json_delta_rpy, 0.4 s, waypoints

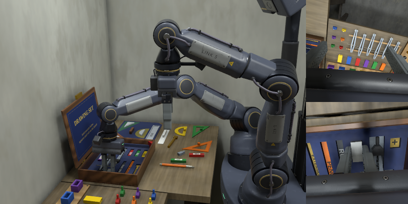R 610 69 26, 2 13 -99, 99 -15 0, 19. L 375 322 344, 0 0 -100, 0 100 0, 110. Base. Camera 341 1212 695, 8 -94 -33, -100 -8 -3

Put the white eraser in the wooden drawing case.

{"right": {"position": {"x": -0.2, "y": 0.4, "z": -0.5}, "grip": 0.31}, "left": {"position": {"x": 0.1, "y": 0.1, "z": 0.0}, "rotation": {"roll": 0.1, "pitch": -0.1, "yaw": 0.0}}, "base": {"forward": -0.1, "left": 0.1, "turn_left": 0.0}}
